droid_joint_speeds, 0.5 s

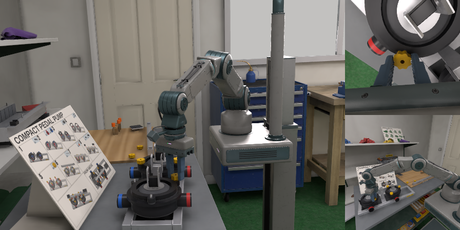R joints -66 56 -11 54 10 71 9, 384 593 976, 0 0 -100, 74 -67 0, 28. Torso joints 545. Base. Camera 435 1627 1399, -5 -97 -22, -100 6 -4

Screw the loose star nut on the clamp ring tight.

[-0.18, 0.05, -0.43, -0.01, 0.38, 0.06, 2.00, 1.00, 0.000, 0.000, 0.000, 0.000]
